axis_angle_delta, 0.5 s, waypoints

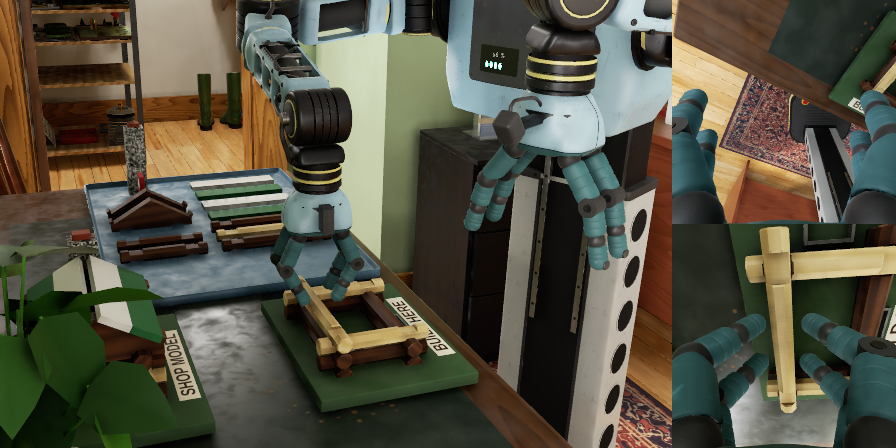R 491 -51 86, 0 0 -100, -87 50 0, 26, tips 19 -21 131, 19 21 131, -19 21 131, -19 -21 131. L 508 265 254, 0 0 -100, 0 -100 0, 112, tips 19 66 131, 19 -66 131, -19 -66 131, -19 66 131. Base. Camera 1165 617 527, -68 -64 -35, -69 72 1

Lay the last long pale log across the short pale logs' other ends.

right position: -8.2 -12.9 0.6; rotation: 0.00 0.00 -1.00 33.7; gripper: 2.5; thumb: 0.0 0.0 0.0; index: 0.0 0.0 0.0; middle: 0.0 0.0 0.0; ring: 0.0 0.1 -0.1
left position: 0.0 -0.1 0.1; rotation: 0.81 -0.58 0.00 0.1
base: 0.0 0.0 0.0
